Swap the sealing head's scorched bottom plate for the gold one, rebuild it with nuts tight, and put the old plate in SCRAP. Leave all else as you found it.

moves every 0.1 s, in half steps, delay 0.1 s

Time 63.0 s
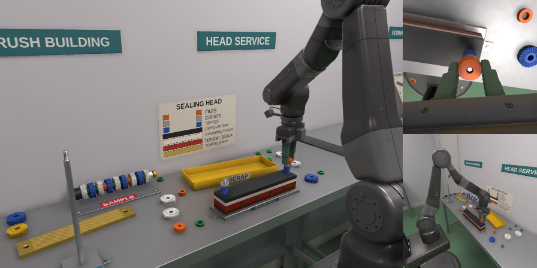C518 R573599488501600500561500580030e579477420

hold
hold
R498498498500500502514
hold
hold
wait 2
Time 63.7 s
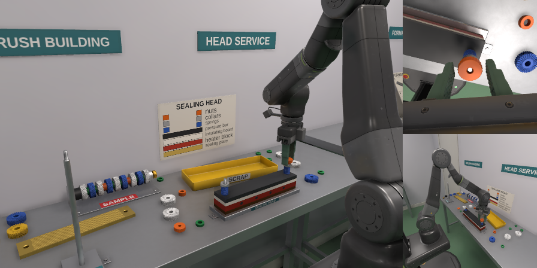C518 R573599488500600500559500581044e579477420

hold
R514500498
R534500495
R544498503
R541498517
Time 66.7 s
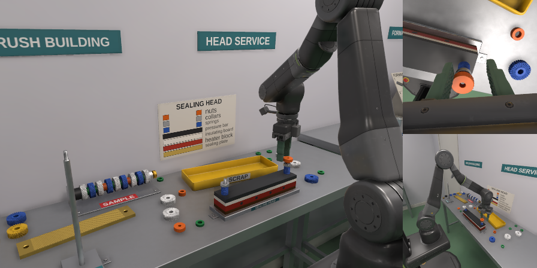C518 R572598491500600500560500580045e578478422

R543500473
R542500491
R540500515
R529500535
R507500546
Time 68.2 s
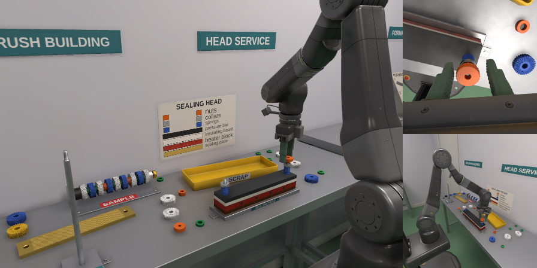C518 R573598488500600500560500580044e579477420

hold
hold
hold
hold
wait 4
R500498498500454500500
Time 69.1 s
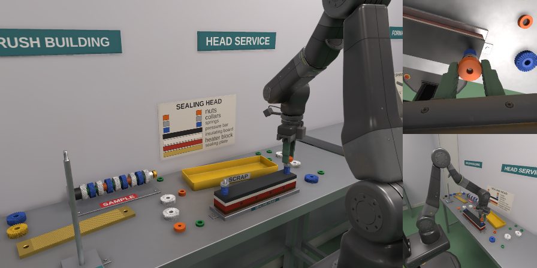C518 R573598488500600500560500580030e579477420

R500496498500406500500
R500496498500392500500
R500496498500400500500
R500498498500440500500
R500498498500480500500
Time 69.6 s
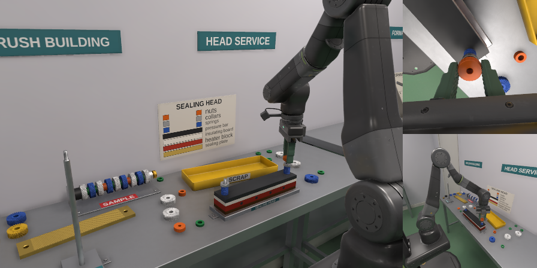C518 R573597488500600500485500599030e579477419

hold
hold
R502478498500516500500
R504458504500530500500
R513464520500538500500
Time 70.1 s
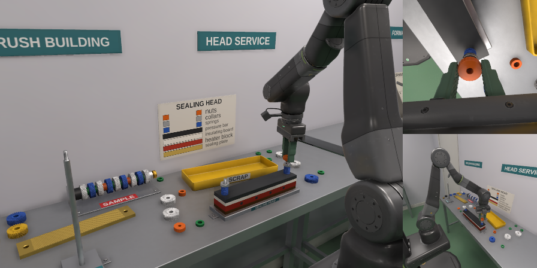C518 R573594488500600500489500599030e580476417

R525482539500544500500
R542494567500556500500
R555498586500568500500
R561502596500576500500
R561508594502580498500
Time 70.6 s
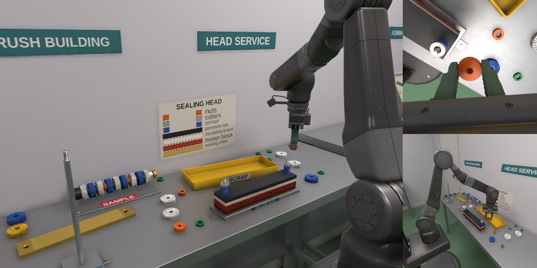C518 R584590505499600499542501591030e583481431

R551528578502580498500
R538550559502580500500
R523576535502582500500
R511596516500580500500
R502594504500568500500
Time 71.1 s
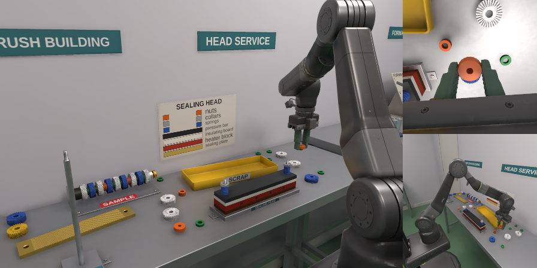C518 R595605522500600500594500535030e586493449

R500578498502554498500
R500554496502534498500
R498534496500516500500
R500524498500506500500
R500518498
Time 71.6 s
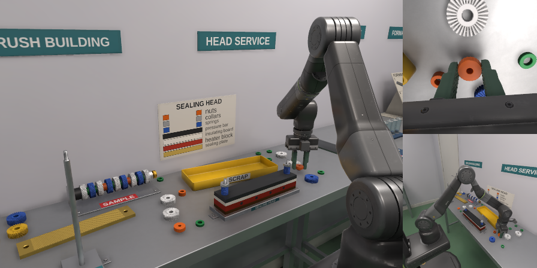C518 R595622523500600500600500499030e585500457

R500510498
hold
hold
R500498498500500500517
hold
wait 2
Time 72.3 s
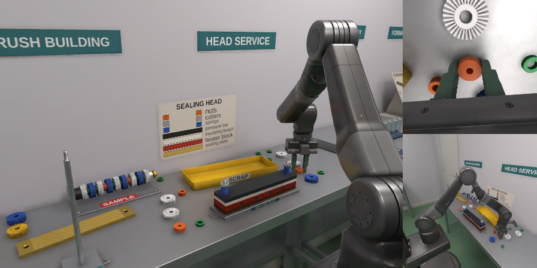C518 R595624523500600500600500499037e585500457

hold
hold
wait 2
R498474498500508500500
R498446498502514500500
R500416496502520500500
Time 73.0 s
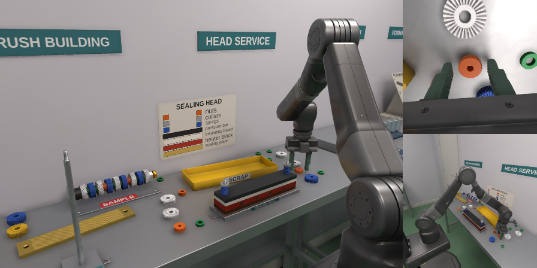C518 R595618523500600500600500494047e585498454

R498398494500528500500
R490392488500532500500
R477400477500534500525
R458426453500536500500
R442454434500536500500
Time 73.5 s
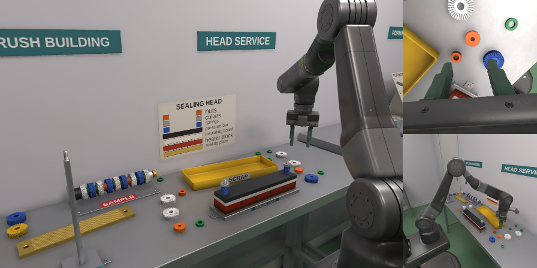C518 R590593517500600500593500464047e584485438

R425478420500534500500
R417492411498532502500
R417498407498532502500
R417498407500534500500
R415498407500534500500
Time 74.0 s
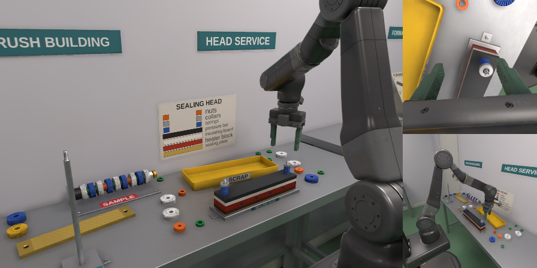C518 R567590494501600500577500436072e578477419

R415498409500532502500
R421504412500532502500
R429514422500530500500
R446536442498522500500
R465556463498512502500
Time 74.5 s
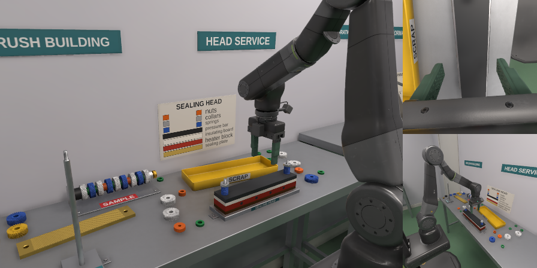C518 R547594472501600500556500417072e573474408

R483560483
R496552494
R502530498
hold
hold
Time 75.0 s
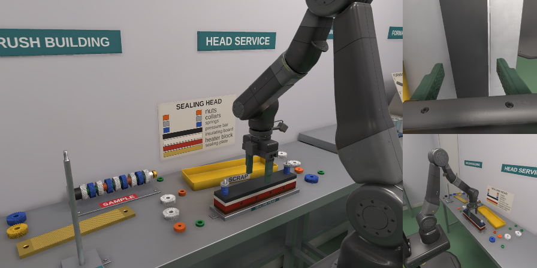C518 R545605470500600500555500416072e568477413

R500498500
hold
hold
R500520498
R500542500
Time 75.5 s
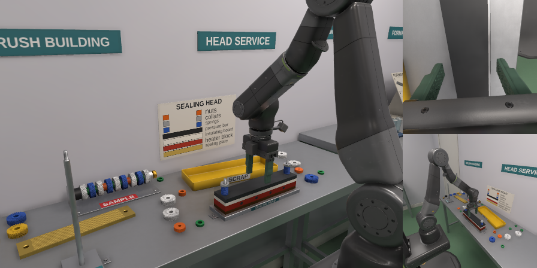C518 R545606470500600500555500416072e567477414

R500554500
R502556500
R502548498
R502534498
R500518498
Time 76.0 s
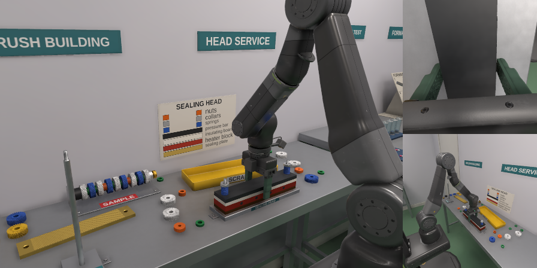C518 R545620470500600500555500416072e560483423

R500510500
hold
hold
R502498498500500500460
R502498498500500500460
R502498498502500500460
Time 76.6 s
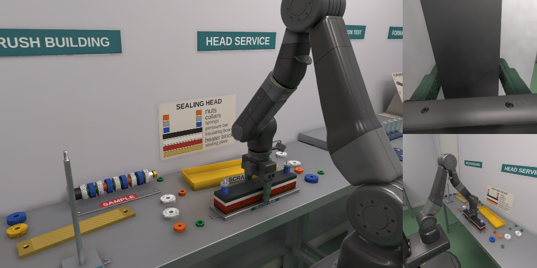C518 R545621470500600500555500416072e559483424

R500498498502500500460
R500500498500500500490
R500498498500500500490
R500500498500500500490
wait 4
R500492498
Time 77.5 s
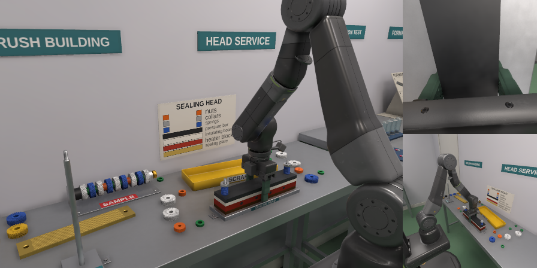C518 R545621470500600500555500416058e559483424

R500484498
R500474500
R500464500
R500456500
R500440498
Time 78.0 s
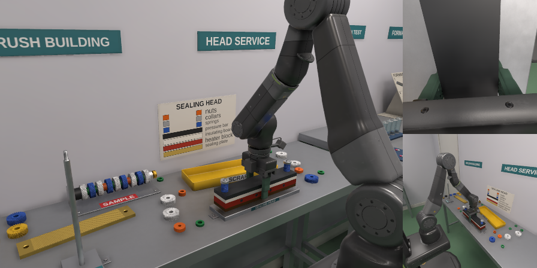C518 R545617470500600500555499416058e562481421

R500438500
R500448500
R500456500
R500454498
R500452498
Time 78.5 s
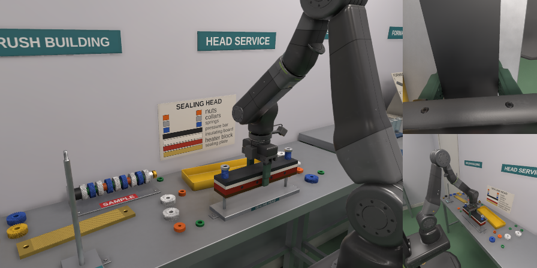C518 R545606470500600500555500416058e567477414

R500452500
R500454498
R502454498
R502454498
R500452500
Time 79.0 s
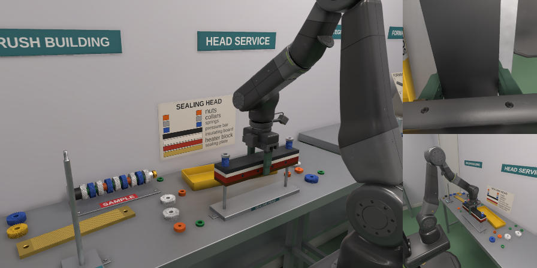C518 R545596470500600500555500416058e572474408

R500454500
R500456500
R502468498
hold
hold
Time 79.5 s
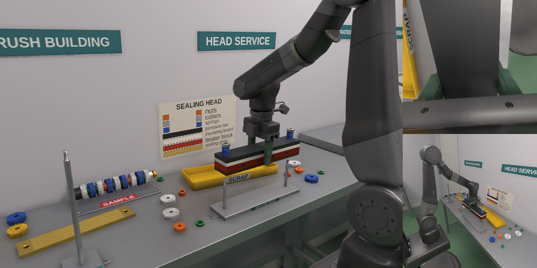C518 R545590470500600500555500416058e575473404

hold
hold
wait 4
R482486505500502500500
R458486511
R435486520500502500500
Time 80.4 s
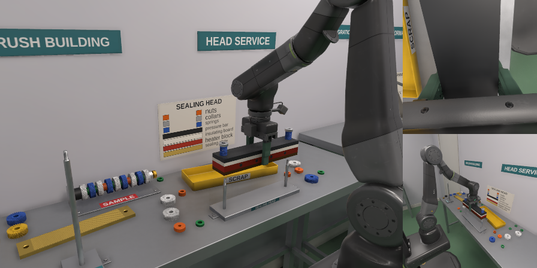C518 R541590472500600500554499416058e572474406

R421486525502502500500
R417490525502502502500
R421494523500502502500
R441510518500502500500
R460530511
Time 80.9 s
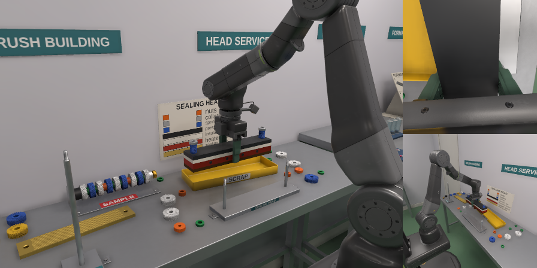C518 R519593478501600500551500414058e559480415

R482554505
R496570500500500502500
R504576498
R504568498
R504548496
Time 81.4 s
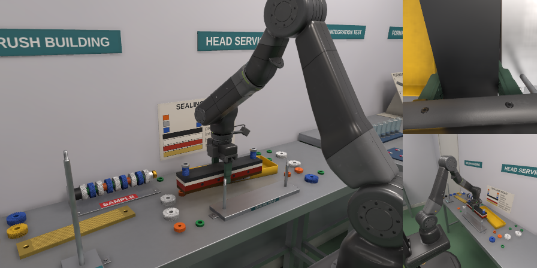C518 R516615479500600500551500414058e549488425

R504530496
R504514498
R504506498
R504502498
R504502498
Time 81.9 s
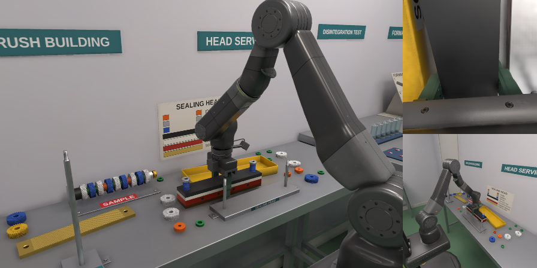C518 R517624479500600500551500414058e545492428

R502496500
hold
hold
R502488498
hold
R502486498
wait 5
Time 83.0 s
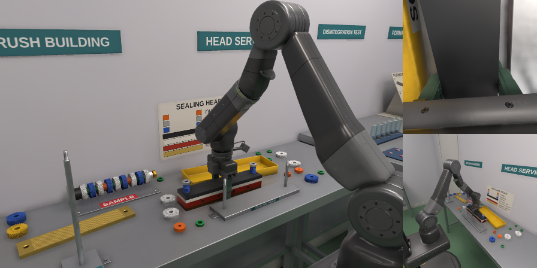C518 R517625479500600500551500414058e544493429

hold
hold
R502486498500500500514
R502498498
hold
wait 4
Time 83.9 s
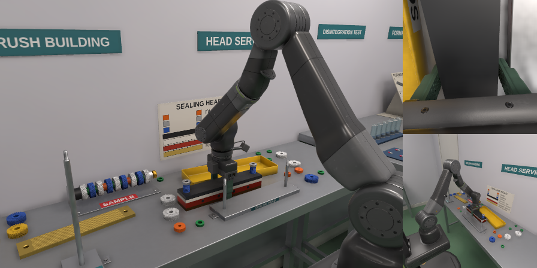C518 R517625479500600500551500414072e544493429

hold
R502474500
R500446500
R500416500
R500396498
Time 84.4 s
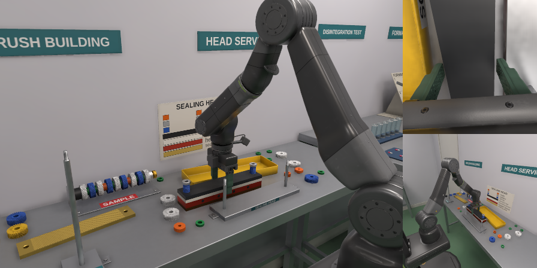C518 R517614479500600500551500414072e549488424

R490390492
R473398485
R445426472500498500500
R421456461
R400480451500496500500
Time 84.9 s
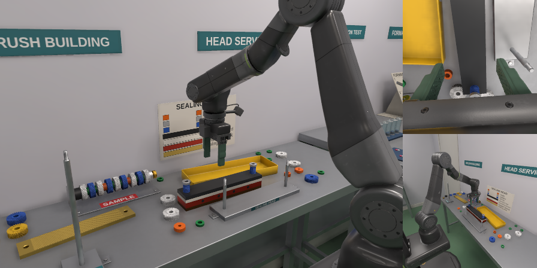C518 R505591473500600500552500415072e553481413

R392494445500494500500
R388498442
R388498442500496500500
R388500444500496502500
R388500444498496502500
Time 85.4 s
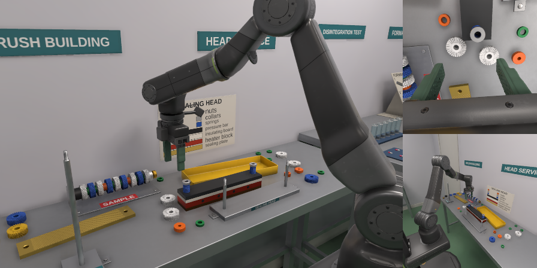C518 R473590458501600501556500417072e538488408

R390498444498496502500
R390498444500496502500
R390498444500494502500
R390500444
R392504445500496500500
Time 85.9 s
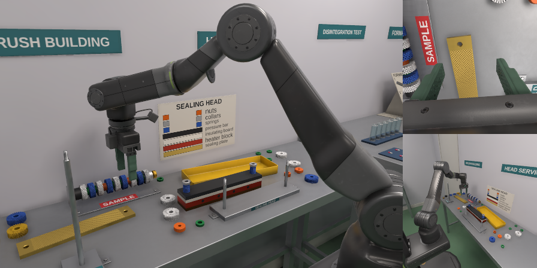C518 R442590443500600500559500419072e519500403

R398512449500496500500
R419534459500496502500
R443554470
R469560483
R490552494
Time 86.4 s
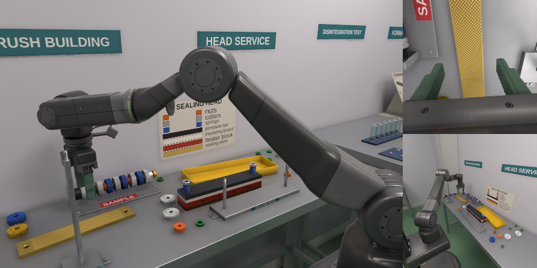C518 R421602433501600500561500421072e504517400

R500528500
R502506500
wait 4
R504496502
hold
hold
